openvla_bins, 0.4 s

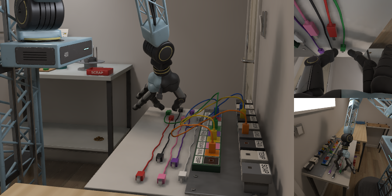R 81 30 1467, 15 71 68, -96 -6 28, 28, tips 0 -27 176, 30 123 159, 0 25 178, -30 124 157. Base. Camera 394, 0 -97 -22

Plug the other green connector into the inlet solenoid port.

128 139 130 129 129 128 47 128 128 128 128 128 128 128 128 128 128 128 128 128 128 128
